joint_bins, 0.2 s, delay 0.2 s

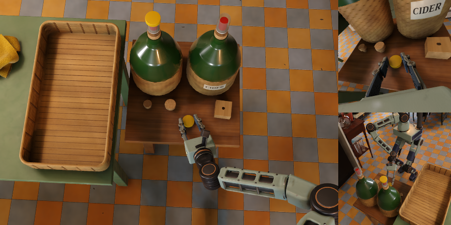R joints 30 94 58 117 6 -54 99, 571 270 29, 71 41 -57, 51 -86 1, 44. Torso joints 272. Camera 169 233 1432, 28 8 -96, 27 -96 0

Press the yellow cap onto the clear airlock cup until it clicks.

129 115 136 135 142 128 126 61 128
